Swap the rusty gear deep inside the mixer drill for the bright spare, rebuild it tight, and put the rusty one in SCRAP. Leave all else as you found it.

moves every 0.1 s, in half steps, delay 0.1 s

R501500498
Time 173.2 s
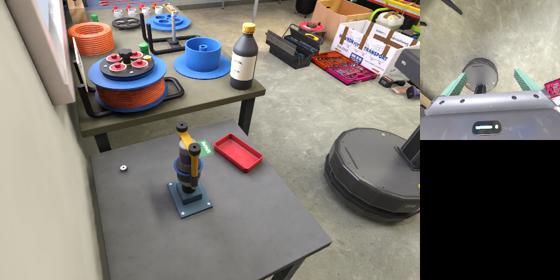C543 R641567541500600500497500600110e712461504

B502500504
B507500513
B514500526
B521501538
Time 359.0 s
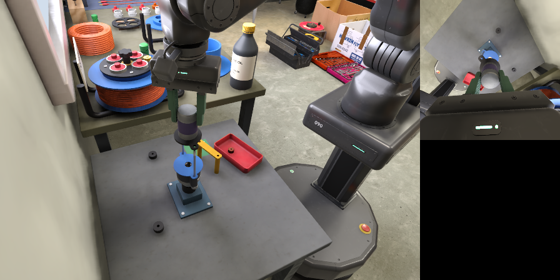C543 R492581349500600500401500516039e568475374

R503514500
R502512501
R502506501
hold
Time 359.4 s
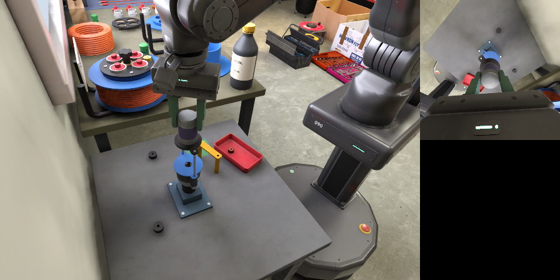C543 R492584349500600500401500516039e566476373

hold
R502510501
R502528501
R502546501
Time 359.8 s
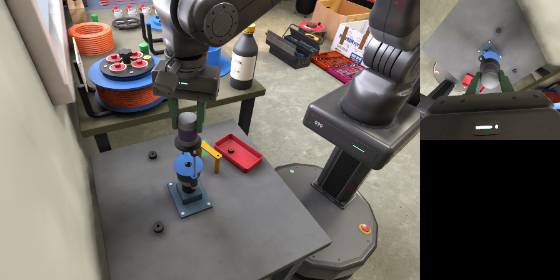C543 R492587349500600500401500516039e566476373

R502558501
R501556498
R503546500
R502532501
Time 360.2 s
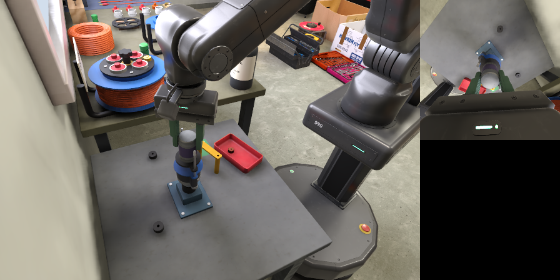C543 R492599349500600500401500516039e561481370

R502520501
R502508501
hold
hold
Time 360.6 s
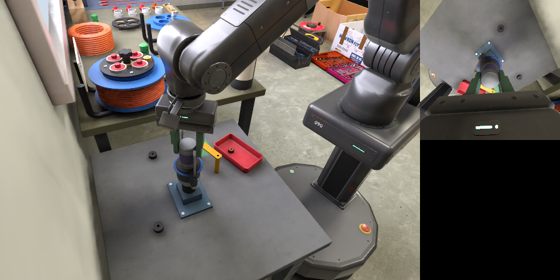C543 R492603349500600500401500516039e558483369

R503500500500500500517
hold
hold
hold
R502498501
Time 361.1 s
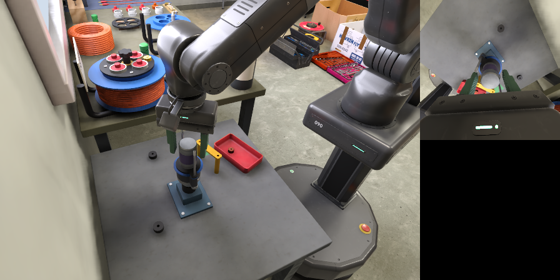C543 R492603349500600500401500516056e558483369

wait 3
R502486501
R502470501
R503448502500496500500
R506436509500490500500
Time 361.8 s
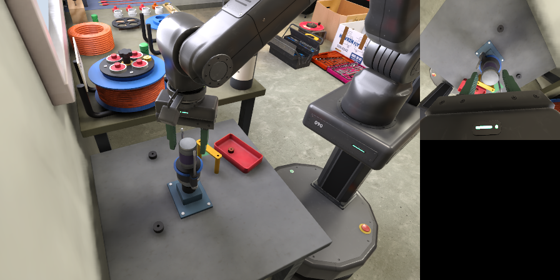C543 R492599349500600500401500515056e560482369

R515448531500472500500
R524472552500452500500
R528494563500440500500
R530514567500436500500
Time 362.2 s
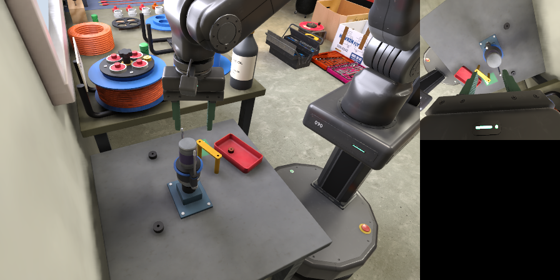C543 R495590357500600500401500489056e566476375

R527546557500444500500
R521574545500456500500
R517590537502462501500
R518594536502464501500
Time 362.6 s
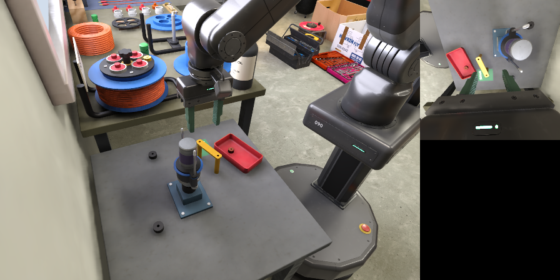C543 R500602368500600500413500452056e564475379

R518588533500468500500
R515578531500472500500
R512556524500478500500
R509534514499486502500
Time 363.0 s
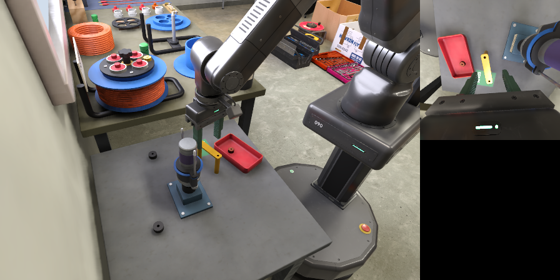C543 R503621375500600500426500432056e554483378

R504514505
hold
R502498501
hold
R502500501500500500481
R502508501
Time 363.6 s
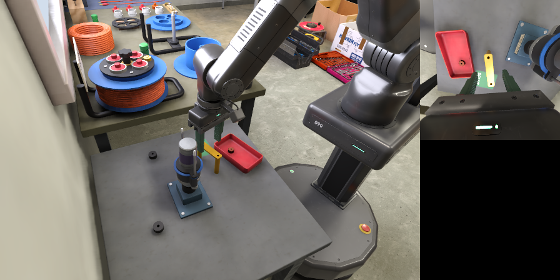C543 R504624377500600499429499429056e551485378

R502518501
R502522501
R502518501
R503510500
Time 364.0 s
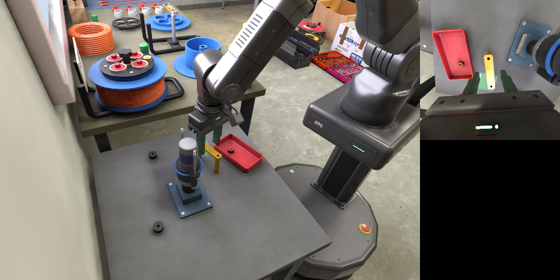C543 R504628377500600499429500429037e549488377

hold
hold
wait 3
R502498501500500500463
hold
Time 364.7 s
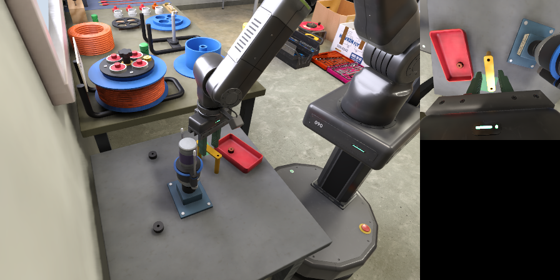C543 R504629377500600499429500429037e548489377

hold
hold
hold
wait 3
R499486494
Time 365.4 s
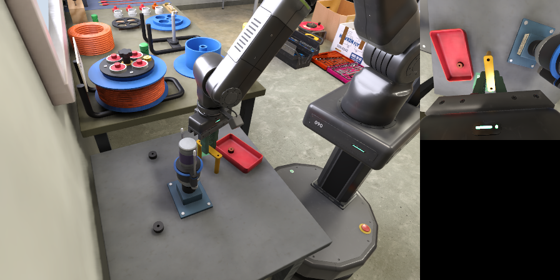C543 R504629377500600499429500429018e548489377

R497472490502502501500
R493448482502506501500
R492426474500510500500
R488408469498512499500
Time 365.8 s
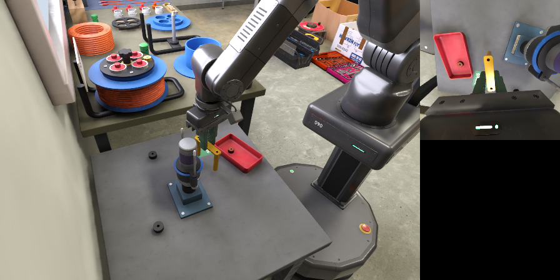C543 R502621374500600500427500432018e552485377

R488404466500512500500
R486402465500512500500
R486402465500512500500
R486402465500512500500
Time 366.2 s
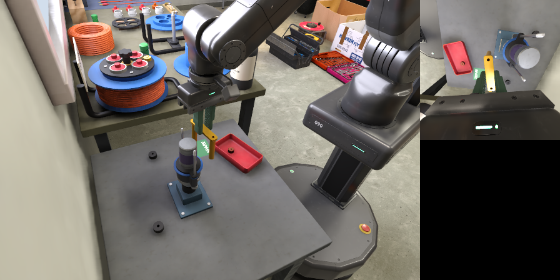C543 R499600366500600500421500439018e563476378

R486402465500514500500
R487406461498516499500
R483414455498516499500
R480436453500516500500
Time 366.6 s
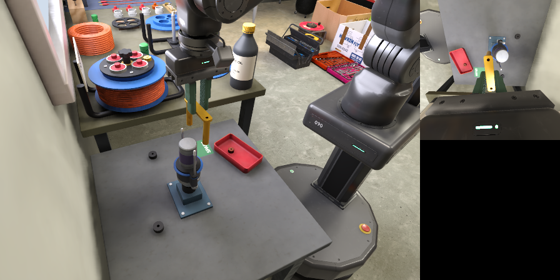C543 R496579358500600500415500448018e571471379

R481464451499518502500
R486494465499514502500
R493512482500506500500
R499510494
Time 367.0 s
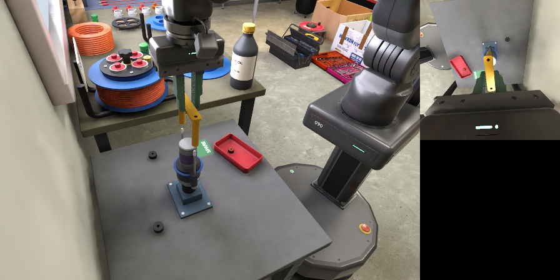C543 R492574349500600500409500457018e571472376

hold
hold
hold
R502506501
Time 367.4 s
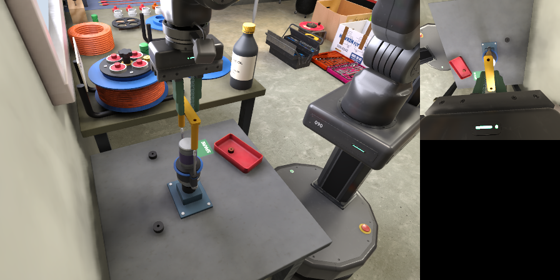C543 R492575349500600500409500458018e570473376

R502514501
R500516500
R500514500
hold
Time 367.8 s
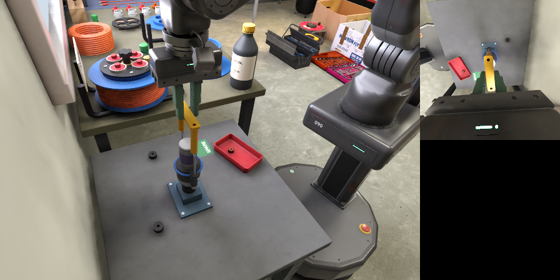C543 R492578349500600500409500458018e569474375

R502502501
hold
hold
R502508501
R502522501
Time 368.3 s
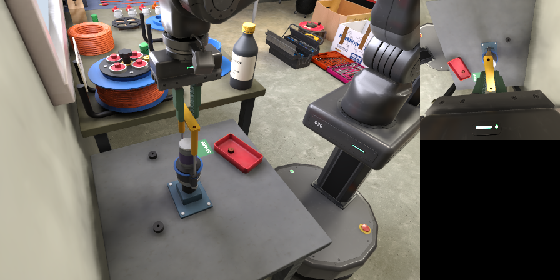C543 R492579349500600500409500458018e568474375

R502540501
R503552500
R503556500
R502552501
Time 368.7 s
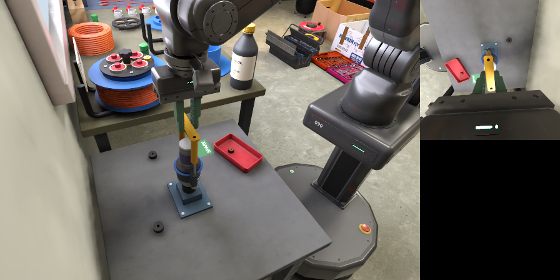C543 R492587349500600500409500458018e565477373

R502536501
R502522501
R502510501
hold
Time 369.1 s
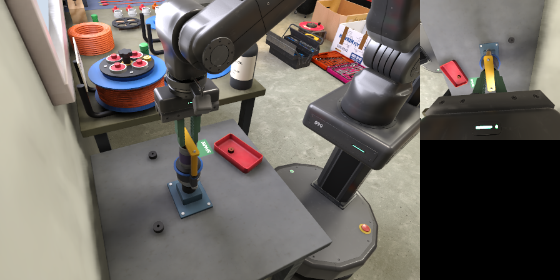C543 R492596349500600500409500458018e562480371

hold
R503500500500502500518
hold
hold
R502500501
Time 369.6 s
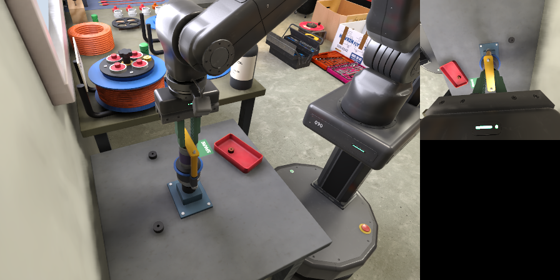C543 R492596349500600500409500458018e562480371

hold
hold
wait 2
R502486501
R500474503500498500500
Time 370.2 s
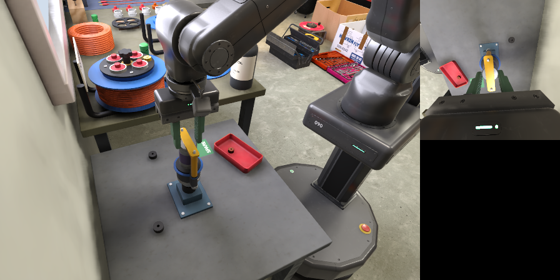C543 R492596349500600500409500458036e561480371

R492466511500488500500
R479468525500478500500
R464484543500464500500
R454506556500452500500
